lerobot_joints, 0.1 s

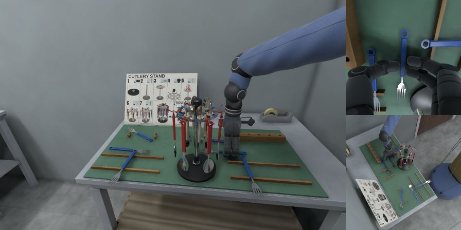R joints 58 53 -85 86 -68 -18 -61, 709 -440 20, 0 0 -100, -100 1 0, 13, tips 0 -19 159, 15 17 160, -15 17 160. Torso joints 895. Base. Camera 76 -320 504, 88 16 -44, 15 -99 -5
{"j1.pos": 57.6, "j2.pos": 52.9, "j3.pos": -84.5, "j4.pos": 86.2, "j5.pos": -67.7, "j6.pos": -17.8, "j7.pos": -60.7, "grip.pos": 9, "thumb_x.pos": 0.0, "thumb_y.pos": -18.7, "thumb_z.pos": 158.6, "index_x.pos": 15.2, "index_y.pos": 16.8, "index_z.pos": 159.7, "middle_x.pos": -15.2, "middle_y.pos": 17.4, "middle_z.pos": 159.8, "t1.pos": 894.7, "forward.pos": 0.0, "left.pos": 0.0, "turn_left.pos": 0.0}

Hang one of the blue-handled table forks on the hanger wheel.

{"j1.pos": 57.3, "j2.pos": 52.8, "j3.pos": -84.6, "j4.pos": 85.9, "j5.pos": -67.3, "j6.pos": -17.9, "j7.pos": -60.9, "grip.pos": 9, "thumb_x.pos": 0.0, "thumb_y.pos": -18.6, "thumb_z.pos": 158.6, "index_x.pos": 15.2, "index_y.pos": 16.8, "index_z.pos": 159.6, "middle_x.pos": -15.2, "middle_y.pos": 17.5, "middle_z.pos": 159.7, "t1.pos": 894.7, "forward.pos": 0.0, "left.pos": 0.0, "turn_left.pos": 0.0}
